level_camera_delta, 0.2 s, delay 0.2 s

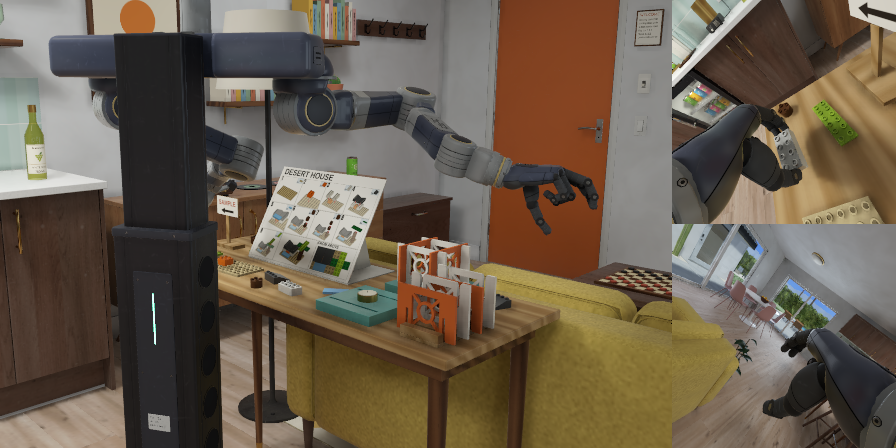R 433 241 1274, 55 82 -16, 79 -57 -23, 78, tips 15 0 124, 24 93 125, 6 93 125, -10 40 66, -22 39 59. L -423 465 2020, 0 100 6, 76 4 -65, 58, tips 16 -11 124, 24 -83 125, 7 -83 125, -10 -43 56, -22 -42 51. Base. Camera 523, 0 20 98, 100 0 0

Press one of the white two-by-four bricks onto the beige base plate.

R500500500t500500500i500500500m500500500r500501500l500500500 L516496493507533501486t502468494i499517498m499517496r500500500l501500500 B500500500
